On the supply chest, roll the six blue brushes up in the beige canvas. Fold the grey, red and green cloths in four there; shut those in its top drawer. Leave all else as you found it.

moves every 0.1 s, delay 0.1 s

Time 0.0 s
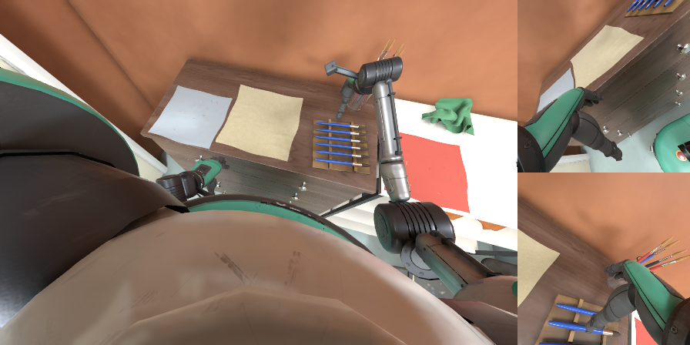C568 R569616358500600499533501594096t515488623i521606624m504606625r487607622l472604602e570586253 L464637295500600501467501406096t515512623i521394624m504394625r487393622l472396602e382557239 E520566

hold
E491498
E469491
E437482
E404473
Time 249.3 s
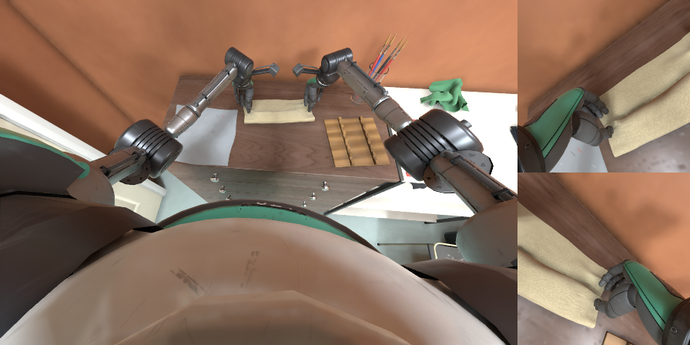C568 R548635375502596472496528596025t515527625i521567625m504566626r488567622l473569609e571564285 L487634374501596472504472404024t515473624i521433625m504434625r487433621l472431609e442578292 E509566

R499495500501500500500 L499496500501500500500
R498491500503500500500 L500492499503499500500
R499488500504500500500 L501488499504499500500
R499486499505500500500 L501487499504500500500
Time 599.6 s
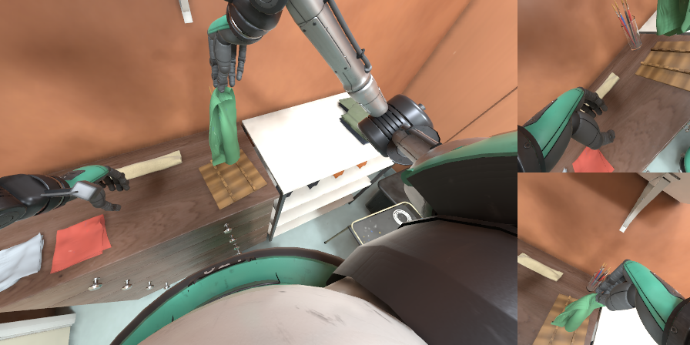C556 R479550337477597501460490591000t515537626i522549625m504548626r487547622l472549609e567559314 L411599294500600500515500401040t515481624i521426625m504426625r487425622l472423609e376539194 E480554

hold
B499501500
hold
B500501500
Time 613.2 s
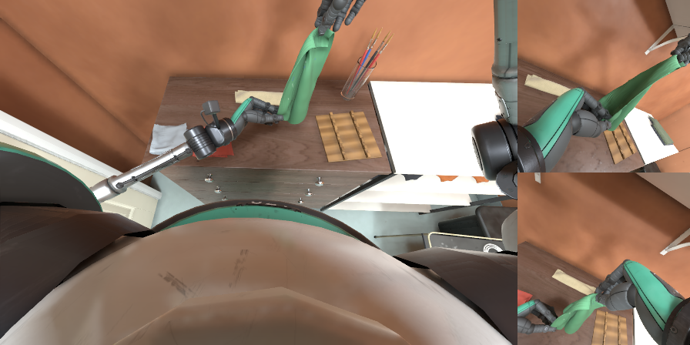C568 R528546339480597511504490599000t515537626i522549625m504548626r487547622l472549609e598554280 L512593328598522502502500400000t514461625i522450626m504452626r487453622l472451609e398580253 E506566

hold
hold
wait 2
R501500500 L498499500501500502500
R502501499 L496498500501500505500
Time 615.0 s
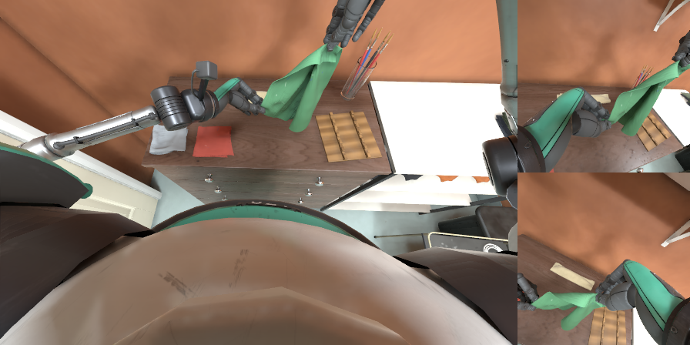C568 R535552337481598507504493600000t515537626i522549625m504548626r487547622l472549609e602557274 L499587330579561501500501400000t514461625i522450626m504452626r487453622l472451609e385559266 E506566

R505508497499500499500 L491490503501501511500
R504509497499500499500 L491490503501501511500e499487509
R504510497 L492489503500501512500
R504510497499500500500 L492488503500501512500
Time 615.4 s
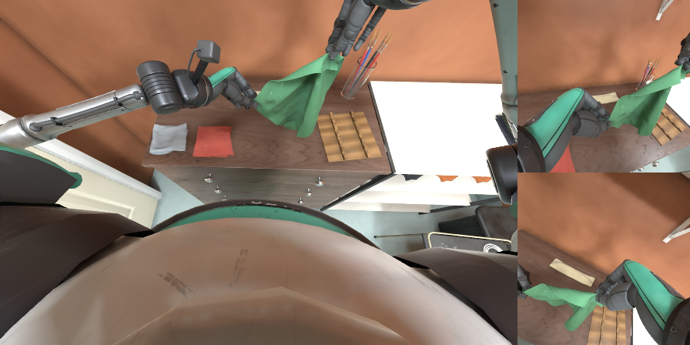C568 R536556336481598506505495600000t515537626i522549625m504548626r487547622l472549609e604558271 L494583332567574500499502400000t514461625i522450626m504452626r487453622l472451609e384553269 E506566

R503509497 L493488503500501511500
R502510497499500500500 L493489503500501511500
R501510497499501500500 L494489503501501511500
R501510497499501500500 L494488503501501511500
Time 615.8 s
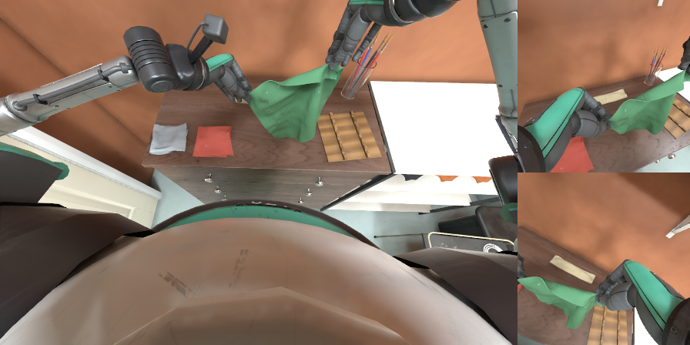C568 R538561334481598504505496600000t515537626i522549625m504548626r487547622l472549609e606560268 L491579333554584500497501400000t514461625i522450626m504452625r487453622l472451609e385550274 E506566

R501509497499500500500 L495489503500500511500
R500509497 L496489503500500511500
R500509497499500500500 L497490503500501511500
R500509497498500500500 L497490503500501511500
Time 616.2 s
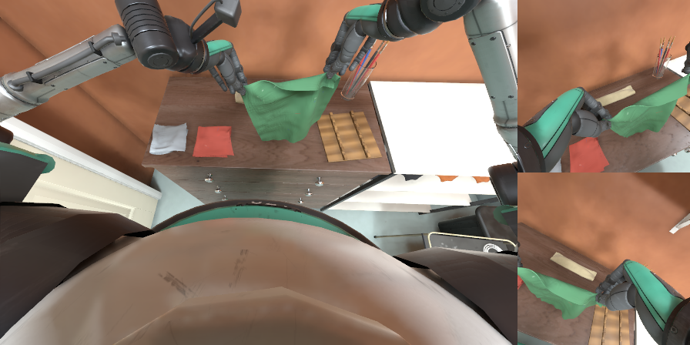C568 R538565333482598503505498600000t515537626i522549625m504548626r487547622l472549609e607561265 L488574334539592500496501400000t514461625i522450626m504452625r487453622l472451609e388549279 E506566

R499508498 L497491502501501510500
R499506498 L497492502501501509500
R499505498 L498494502500500508500
R499504499499500499500 L499495501500500507500
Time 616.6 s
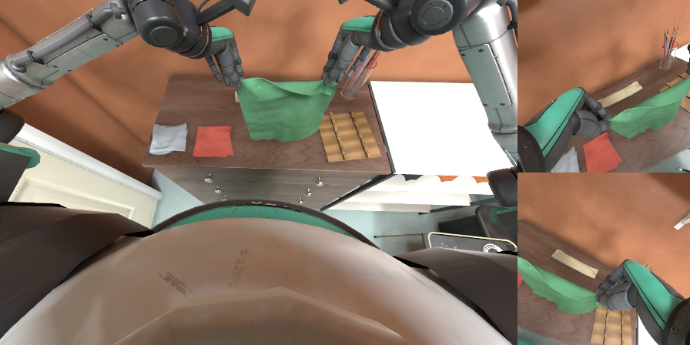C568 R538568332482598502505499600000t515537626i522549625m504548626r487547622l472549609e607562264 L486571335526597500495501400000t514461625i522450626m504452625r487453622l472451609e393547285 E506566

R499504499 L499495501500501505500
R499503499 L499496501500500504500
hold
L500500500500500501500
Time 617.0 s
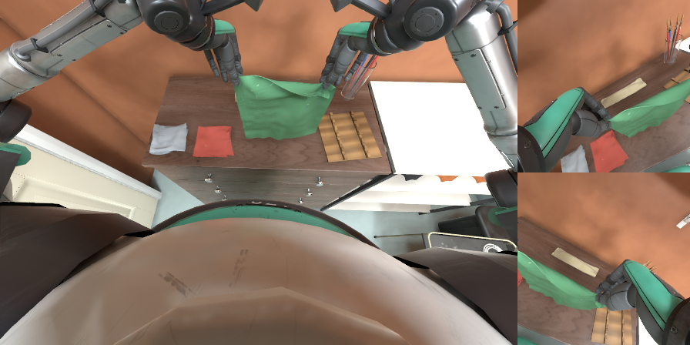C568 R537570332482598501505500600000t515537626i522549625m504548626r487547622l472549609e607563264 L486569335518598500495500400000t514461625i522450626m504452625r487453622l472451609e395546288 E506566

L500500500
hold
hold
hold
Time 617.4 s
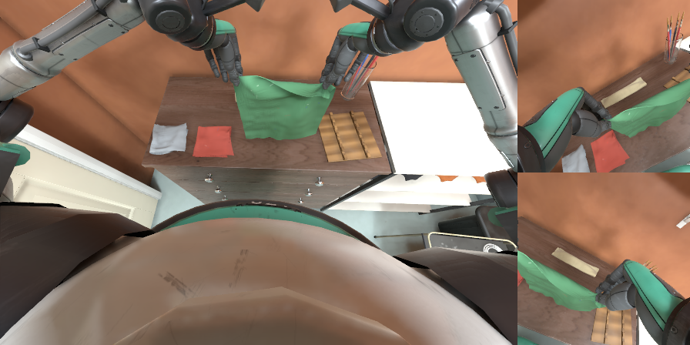C568 R537570332482598501505500600000t515537626i522549625m504548626r487547622l472549609e607563264 L485569336518598499495500400000t514461625i522450626m504452625r487453622l472451609e396546289 E506566

hold
hold
hold
hold
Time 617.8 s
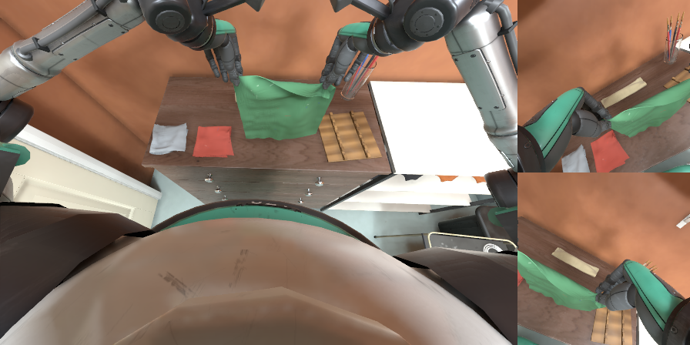C568 R537570332482598501505500600000t515537626i522549625m504548626r487547622l472549609e607563264 L486569336518598499495500400000t514461625i522450626m504452625r487453622l472451609e396546289 E506566

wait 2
R500500504 L500500504
R500500508 L500500508
R501500511 L501500511
R501500513 L500500513500500501500
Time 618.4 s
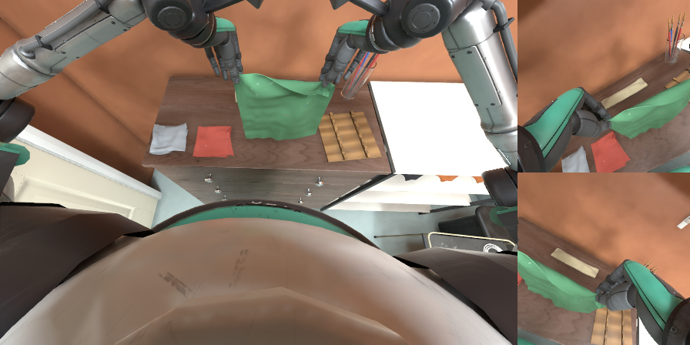C568 R537570334482598501505500600000t515537626i522549625m504548626r487547622l472549609e606563265 L486569338518598499495500400000t514461625i522450626m504452625r487453622l472451609e396546289 E506566

R501501515 L500500514
R501501515500501499500 L501500516
R501502516 L501500517e504497505
R501502518 L501500518
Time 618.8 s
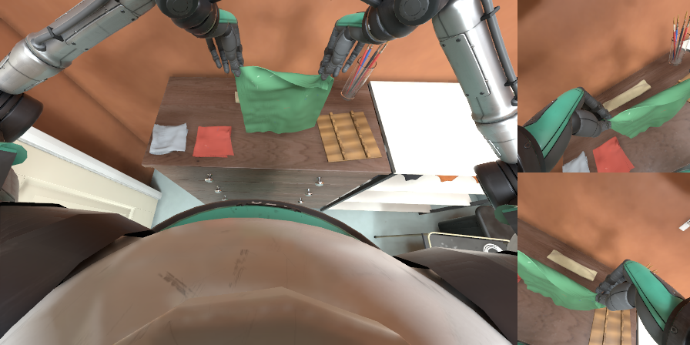C568 R538570340483599501506500600000t515537626i522549625m504548626r487547622l472549609e604563267 L486569344517599499495500400000t514461625i522450626m504452625r487453622l472451609e398546291 E506566

R501503520 L501500520501500501500
R502503521501500499500 L501500521
R502505521 L501501521500500501500
R502505521 L501502521
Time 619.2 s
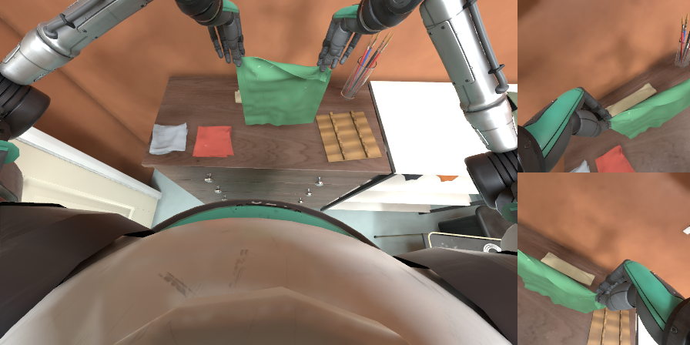C568 R538572349484599501506500600000t515537626i522549625m504548626r487547622l472549609e601562271 L486570353516599500495500400000t514461625i522450626m504452625r487453622l472451609e401546294 E506566

R501505521500500499500 L501502522
R501505522 L501501522
R502506524 L501502523
R502507525 L502504525
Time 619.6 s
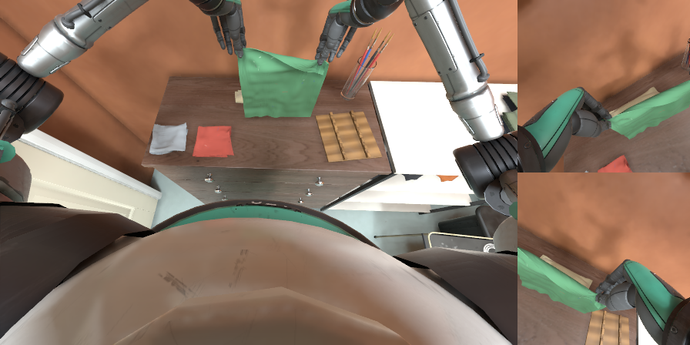C568 R539574359485599500506501600000t515537626i522549625m504548626r487547622l472549609e597562275 L486570363516599499495500400000t514461625i522450626m504452625r487453622l472451609e405546296 E506566

R502508525 L502505525
R502509523 L501506523
R501511518 L501508519
R500512513 L501509513
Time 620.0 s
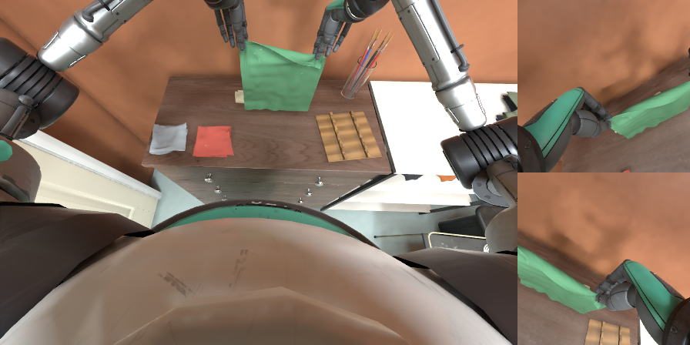C568 R540579369485599500506501600000t515537626i522549625m504548626r487547622l472549609e593561279 L487573373515599499495500400000t514461625i522450626m504452625r487453622l472451609e410546299 E506566

R500514505e500502499 L500513504e501501500
R500518497e504504494 L499516497
R499519492 L499518492501500500500
R499519489501500500500 L499519489
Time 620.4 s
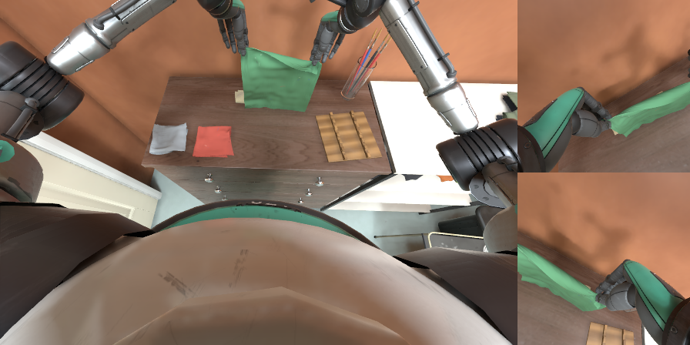C568 R539587370485599501506500600000t515537626i522549625m504548626r487547622l472549609e592563278 L487580374515599500495500400000t514461625i522450626m504452625r487453622l472451609e410548299 E506566

R499517487 L499518486501500500500
R499515485502499500500 L498516484501499500500
R498514484 L499515482501499500500
R499514483501499500500 L499514481502499500500
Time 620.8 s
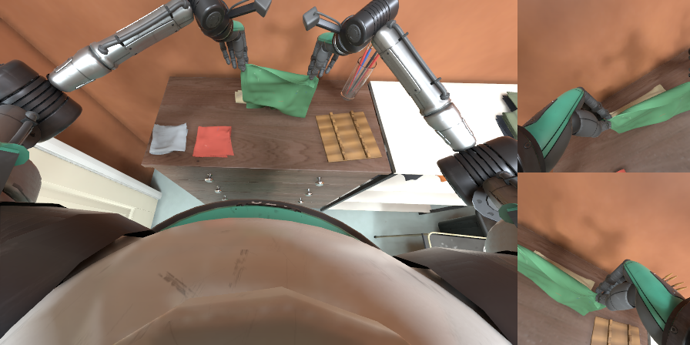C568 R539593365485599503505498600000t515537626i522549625m504548626r487547622l472549609e595566274 L486587369515599501496502400000t514461625i522450626m504452625r487453622l472451609e408551296 E506566

R499513484501499500500 L498514481502499500500
R498512486502499500500 L499513483501499500500
R499508491501499500500 L499509490501499500500
R500503497
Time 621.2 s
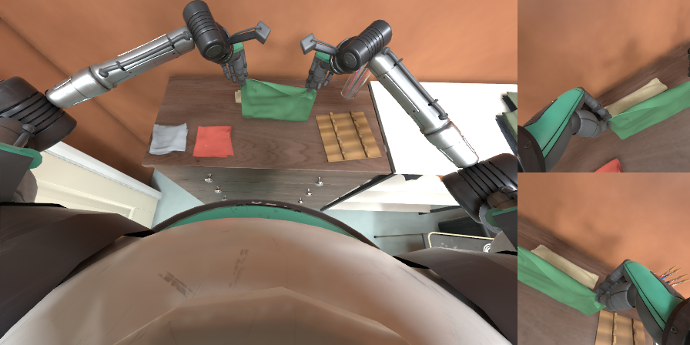C568 R538599359485599505503496600000t515537626i522549625m504548626r487547622l472549609e598570268 L486593362515599504497504400000t514461625i522450626m504452625r487453622l472451609e404554292 E506566

hold
hold
hold
R499505493501499500500 L500506493501500500500
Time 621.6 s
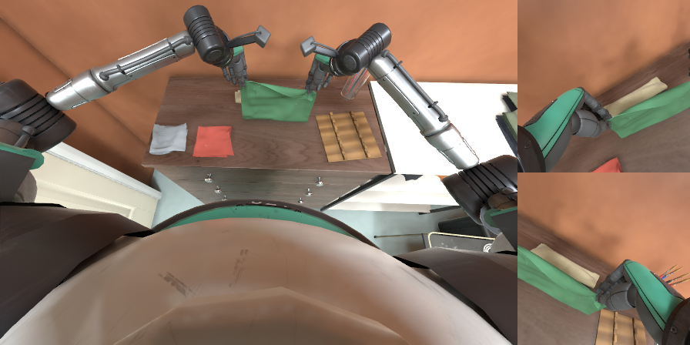C568 R538599358485599504503496600000t515537626i522549625m504548626r487547622l472549609e598570267 L486594361515599504497505400000t514461625i522450626m504452625r487453622l472451609e404555291 E506566

R499511487502499500500 L499512485502499500500
R499514484502499500500 L498515482502499500500
R498513484502499500500 L499514482502499500500
R498513485502499500500 L499515483502499500500
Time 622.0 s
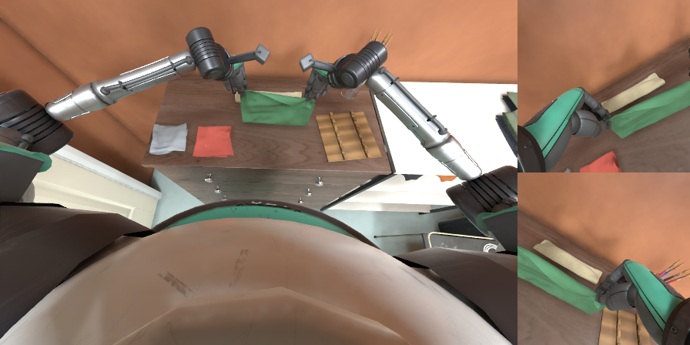C568 R538604353485599507502494600000t515537626i522549625m504548626r487547622l472549609e600571263 L485599356515599507498507400000t514461625i522450626m504452625r487453622l472451609e401557289 E506566

R498513486502499500500 L498515483502499500500
R499513486502498500500 L498515483502499500500e494503492
R498513485502498500500 L498515483502498500500
R499513485502499500500 L499515483502498500500
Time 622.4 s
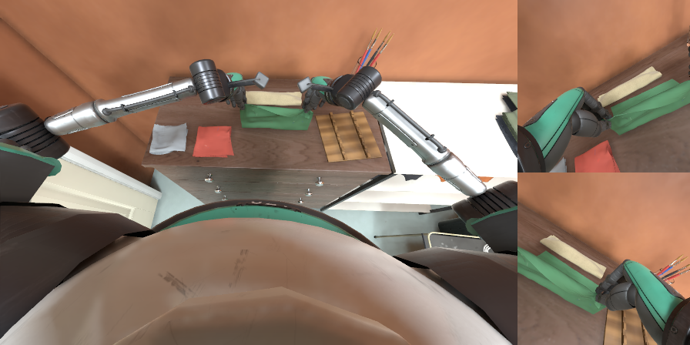C568 R537610346485598510500490599000t515537626i522549625m504548626r487547622l472549609e603573255 L485606348515598511501511401000t514461625i522450626m504452625r487453622l472451609e398559284 E506566

R499513485503499500500 L499515482502499500500
R499513485503499500500 L499515483502499500500
R498512485502499500500 L499515483502499500500
R498512485502499500500 L498515483503499500500
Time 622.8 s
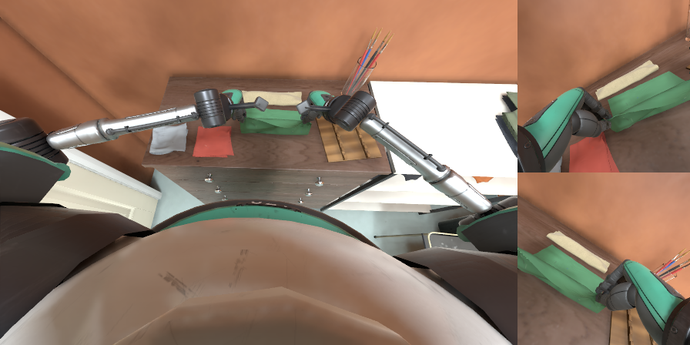C568 R537615341485598513498486599000t515537626i522549625m504548626r487547622l472549609e605574250 L484612341515598514502514401000t514461625i522450626m504452625r487453622l472451609e397562281 E506566

R498513485503499500500 L498515483503499500500
R499513485503499500500 L499515483503499500500
R499512485503499500500e505499488 L499515483503499500500
R499511486502499500500 L499514484502499500500
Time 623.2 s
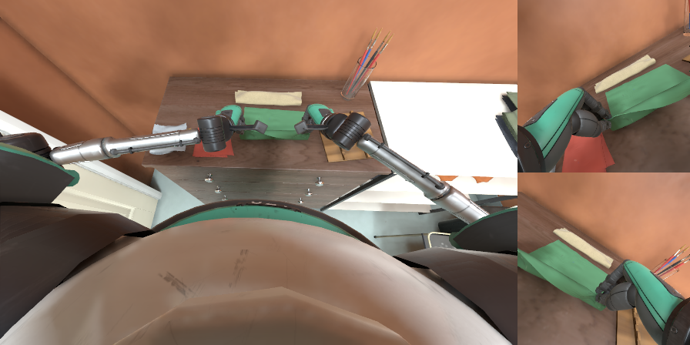C568 R536620335484597517497482598000t515537626i522549625m504548626r487547622l472549609e607575244 L484619334515597519503518402000t514461625i522450626m504452625r487453622l472451609e396565276 E506566

R498511486502499500500 L499513485502499500500e499504495
R498510487502499500500 L499513485502499500500
R499509488502499500500 L499512487502499500500
R499508489502499500500 L499510488502499500500
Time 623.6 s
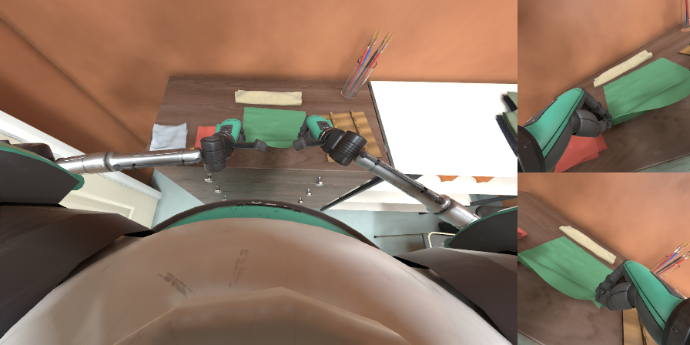C568 R535625329484597520495479598000t515537626i522549625m504548626r487547622l472549609e608575239 L483625327514596522505522402000t514461625i522450626m504452625r487453622l472451609e395567273 E506566

R499507489 L499510488
R499506490501499500500 L499509489501500500500
R500506492 L499508491
R500505492501500500500 L500507492501499501500
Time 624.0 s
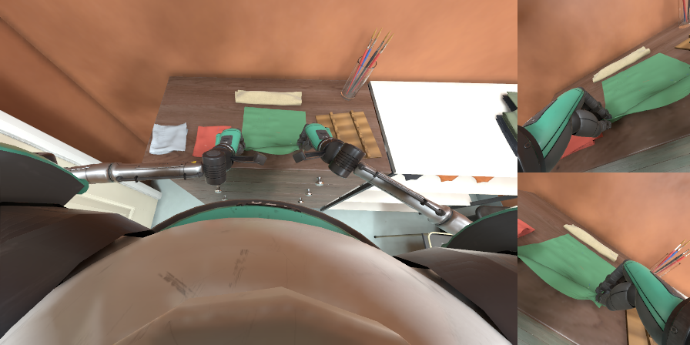C568 R535628324484596522494477597000t515537626i522549625m504548626r487547622l472549609e609575235 L483629323514596524505524403000t514461625i522450626m504452625r487453622l472451609e395569270 E506566

R499504493 L500507492
R500504494501500500500 L500506493501500500500
R500503495 L499504495
R500502497
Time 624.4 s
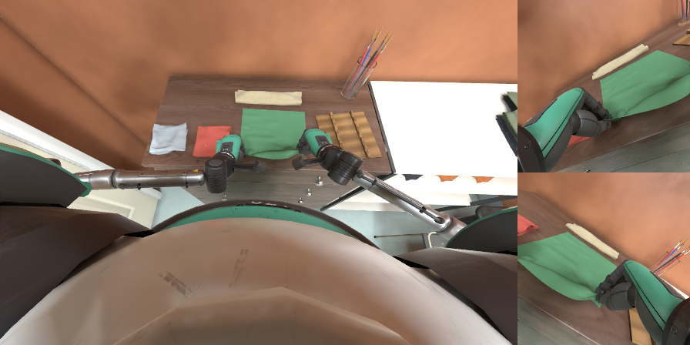C568 R535630321484596523494475597000t515537626i522549625m504548626r487547622l472549609e609575231 L483632319514596526506525403000t514461625i522450626m504452625r487453622l472451609e396571268 E506566

hold
L500500500
hold
Rl500501500 Ll500499500
R500498499t501508497i499500500m500504500r500507501l498506501 L500499499t501494497i499501499m500497500r500494501l498494501
R500498498t500494499i499513501m500511499r499516501l498516501 L500498498t501508499i499487501m500488500r499484501l498483501
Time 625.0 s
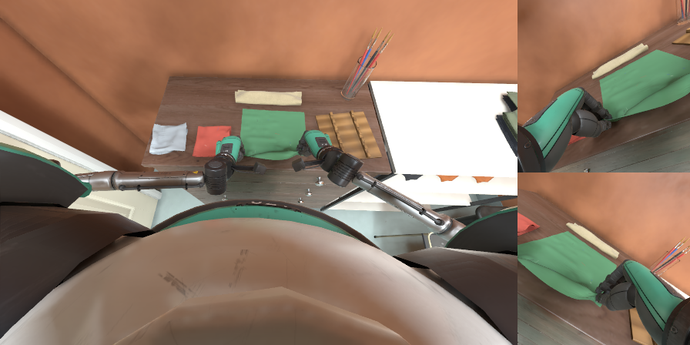C568 R535630321484596523494475597000t515537626i522549625m504548626r487547622l472549609e609575231 L483632319514596526506525403000t514461625i522450626m504452625r487453622l472451609e396571268 E506566

R500497497t500484499i500522500m500523500r499523500l500523500 L500497497t501518500i499483500m500477501r500477500l500477500
R500497497500499500500t500481500i499520500m500518500r501516499l501517500 L500497497500499500500t500520500i499481500m500482500r501484499
R500497497t500488500i500513499m500514500r501509499l501509499 L500497496t500513500i499487499m500486500r501492499
R500497497m500506500r501506499l501505499 L500497496t500505500r500494499l501495499
